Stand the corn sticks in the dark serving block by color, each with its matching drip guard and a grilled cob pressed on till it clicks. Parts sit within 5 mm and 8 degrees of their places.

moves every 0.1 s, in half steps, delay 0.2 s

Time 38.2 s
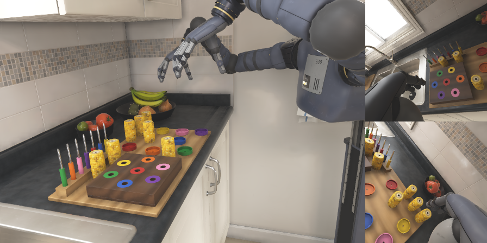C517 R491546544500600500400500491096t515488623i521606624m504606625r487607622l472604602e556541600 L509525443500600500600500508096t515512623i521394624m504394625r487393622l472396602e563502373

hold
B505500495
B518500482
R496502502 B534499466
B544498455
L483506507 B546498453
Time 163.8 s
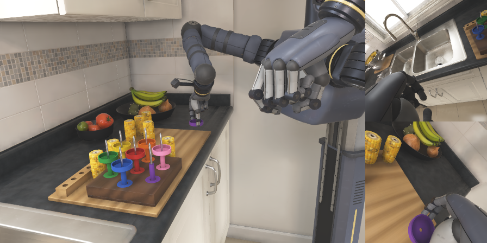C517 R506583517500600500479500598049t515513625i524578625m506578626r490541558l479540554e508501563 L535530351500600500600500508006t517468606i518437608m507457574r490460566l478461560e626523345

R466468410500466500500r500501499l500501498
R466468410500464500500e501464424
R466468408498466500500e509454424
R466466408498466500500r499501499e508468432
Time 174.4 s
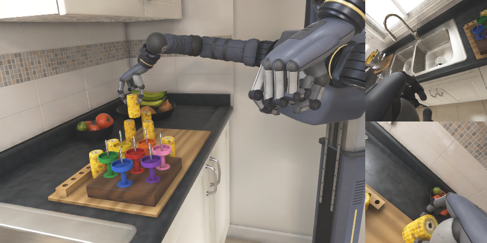C517 R451557507500600500403500524035t515521624i524571625m506571625r490542557l478542551e510516574 L535530351500600500600500508006t517468606i518437608m507457574r490460566l478461560e626524345

R505482398
R505482398
R505482398
R505482398
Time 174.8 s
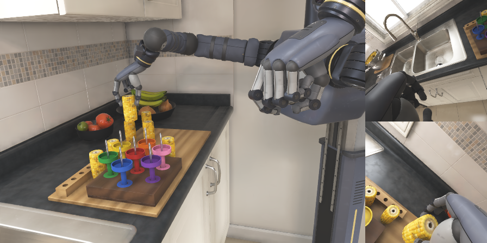C517 R452553481500600500403500524035t515521624i524572625m506572625r490542556l478542551e502512549 L535530351500600500600500508006t517468606i518437608m507457574r490460566l478461560e626524345

R505482398
R505482398
R505482398
R505482398
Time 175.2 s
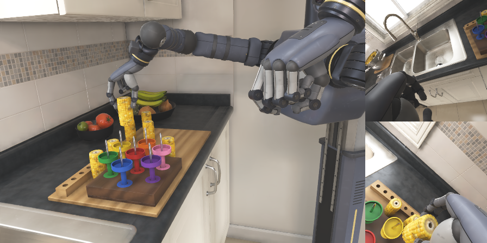C517 R453549458501600500403501524035t515521624i524572625m506571625r490542556l478542551e502509527 L535530351500600500600500508006t517468606i518437608m507457574r490460566l478461560e626524345

R505482400
R504484404
R504490414t502528492r500501500
R504504444
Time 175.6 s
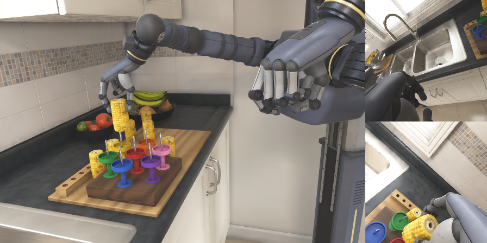C517 R454545436501600500403501523035t515521624i524572625m506571625r490542556l478542551e509508502 L535530351500600500600500508006t517468606i518437608m507457574r490460566l478461560e626524345

R502516474
R496514494
hold
R500500502
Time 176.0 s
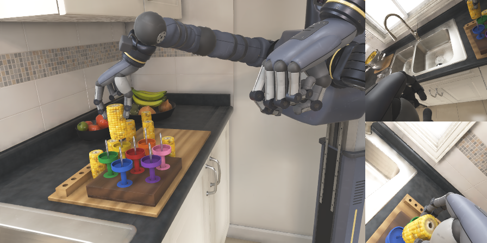C517 R455547424500600500403500523035t515521624i524572625m506571625r490543556l478542551e515509491 L535531351500600500600500508006t517468606i518437608m507457574r490460566l478461560e626524345

hold
R502502500
R500510500
R500520498
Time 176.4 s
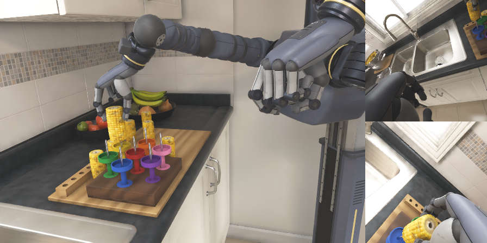C517 R455547425500600500403500524035t515521624i524572625m506571625r490543556l478542551e514510492 L535530351500600500600500508006t517468606i518437608m507457574r490460566l478461560e626524345

R502526498
R502528500
R500536502
R500546502
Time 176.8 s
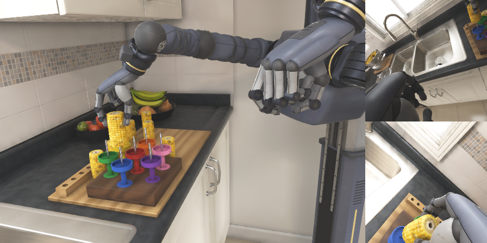C517 R455552424500600500403500523035t515521624i524572625m506571625r490543556l478542551e513512492 L535530351500600500600500508006t517468606i518437608m507457574r490460566l478461560e626524345

R500552502
R500554500
R500544500
R502534500
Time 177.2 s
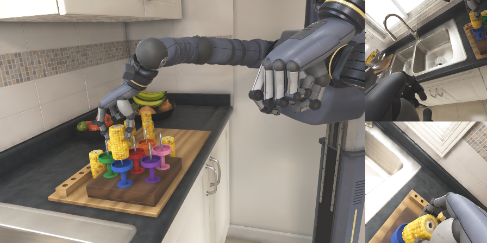C517 R455563424500600500403500523035t515521624i524572625m506571625r490543556l478542551e512518493 L535530351500600500600500508006t517468606i518437608m507457574r490460566l478461560e626524345

R502530502
R502538502
R498538500
hold
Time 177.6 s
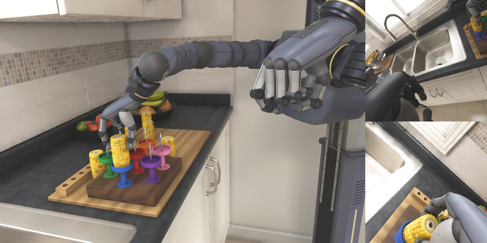C517 R455567425499600499403499524035t515521624i524571625m506571624r490543556l478542551e511520494 L536530351499600500600501508006t517468606i518437608m507457574r490460566l478461560e626524345

hold
R498532500
R498520500
R496504500
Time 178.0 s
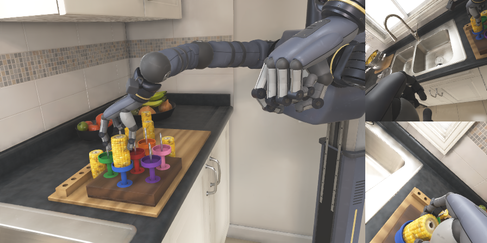C517 R455567425498600499403499524035t515521624i524571625m506571624r490543556l478542551e511520494 L536530351500600500600501508006t517468606i518437608m507457574r490460566l478461560e626524345

R496490500
R500478500
R502478500
hold
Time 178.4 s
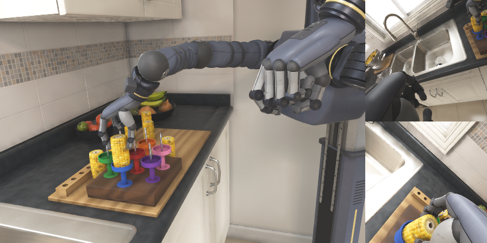C517 R454566425500600500403500524035t515521624i524571625m506571625r490543556l478542551e511518494 L534531351500600500600500508006t517468606i518437608m507457574r490460566l478461560e626524345

hold
hold
hold
hold
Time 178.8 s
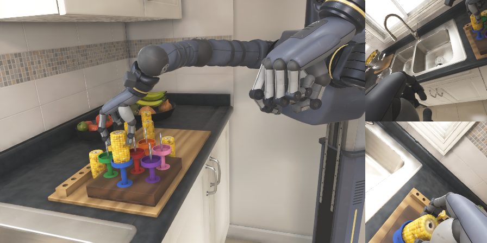C517 R455563425500600500403500524035t515521624i524571625m506571625r490543556l478542551e512517494 L535530351500600500600500508006t517468606i518437608m507457574r490460566l478461560e626524345

hold
R502504502
R502512500t502522495i499489498m500491497
R500512500t500508499i500496499m500497499
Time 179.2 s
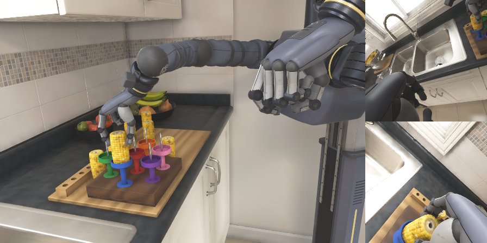C517 R455564424500600500403500524035t515521624i524571625m506571625r490543556l478542551e512518494 L535530351500600500600500508006t517468606i518437608m507457574r490460566l478461560e626524345

R500508500t500499500i500501500m500501500
Rt500498500i500502500m500502500
Rt500497500i500503500m500503500
Rt500497500i500504500m500504500
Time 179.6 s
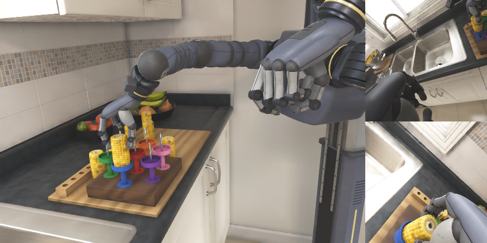C517 R455566424500600500403500523037t515520625i524572625m506572625r490543556l478542551e511519494 L534530351500600500600500508006t517468606i518437608m507457574r490460566l478461560e626524345

R500496502t500494500i500507500m500506500r500498503l501499504
R498484502i500505500r500497504l500499503
R500464500t500497500r500498506l501498506
R500436502m501501500l500499503
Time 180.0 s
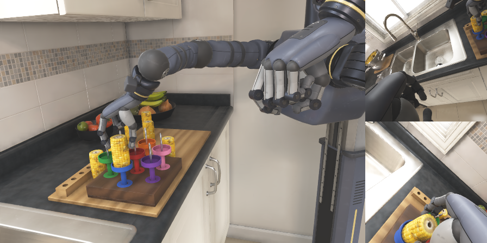C517 R455565425500600500403500523049t515514624i524579625m506578625r490542558l478541552e511518494 L535530351500600500600500508006t517468606i518437608m507457574r490460566l478461560e626524345

R495422508
R474448532t500501500r500500502l500500502
R450488557r500500502
R437526570500500500500r500500502e468520554
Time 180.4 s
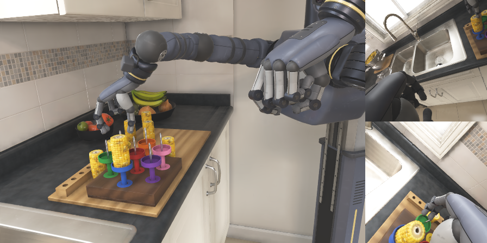C517 R454553425500600500403500524052t515513624i524580625m506580625r490540562l478540556e513512493 L535530351500600500600500508006t517468606i518437608m507457574r490460566l478461560e626524345

R435550572r500500502l501500502
R437558570r500500502
R443556566
R452562557
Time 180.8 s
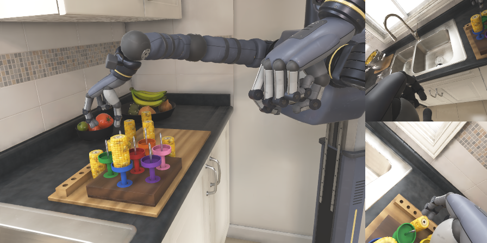C517 R442557439500600500403500523051t515513624i524580625m507580625r490540565l478539558e507515504 L534530351500600500600500508006t517468606i518437608m507457574r490460566l478461560e626524345

R459566547
R474556528
R489540511
R500520502
